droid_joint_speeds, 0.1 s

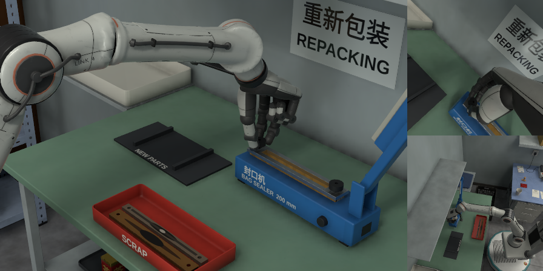R joints 19 26 78 3 49 -39, 757 -176 104, -1 -1 -100, 100 -1 -1, 19, tips 22 45 176, 34 86 178, 9 86 178, -14 60 80, -31 60 73. Torso joints 337. Base. Camera -336 -787 791, 72 50 -48, 57 -82 0

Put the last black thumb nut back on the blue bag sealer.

[-0.15, -0.10, 0.18, -0.68, -0.31, 1.30, 0.97, 0.000, 0.000, 0.000, 0.000, 0.000, 0.000, 0.000, 0.000, 0.000, 0.000, 0.000, 0.000, 0.000, 0.000, 0.000, 0.000, 0.000, 0.000, 0.00]
